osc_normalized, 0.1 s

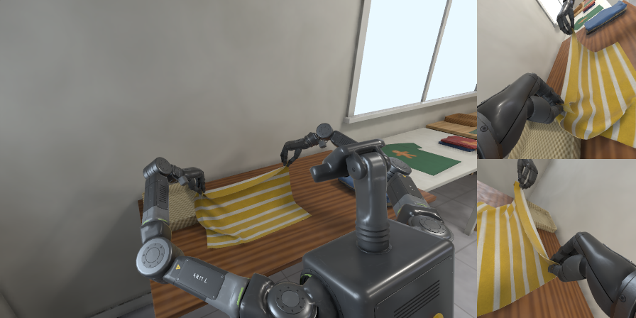R 679 -203 200, 19 29 -94, 51 78 35, 0, tips 17 37 125, 21 51 126, 4 49 126, -13 47 121, -28 49 109. L 666 219 190, 13 -28 -95, -38 87 -31, 0, tips 15 -40 123, 21 -51 126, 4 -50 125, -12 -47 122, -28 -49 109. Base. Camera -160 429 701, 83 -38 -41, -44 -90 -5

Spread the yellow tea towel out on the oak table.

[-0.042, 0.001, 0.061, 0.000, 0.000, 0.000, 1.00, 0.000, 0.000, 0.000, 0.000, 0.000, 0.000, 0.000, 0.000, 0.000, 0.000, 0.000, 0.000, 0.000, 0.000, 0.000, -0.038, -0.001, 0.056, 0.000, 0.000, 0.000, 1.00, 0.000, 0.000, 0.000, 0.000, 0.000, 0.000, 0.000, 0.000, 0.000, 0.000, 0.000, 0.000, 0.000, 0.000, 0.000, 0.000, 0.000, 0.000]
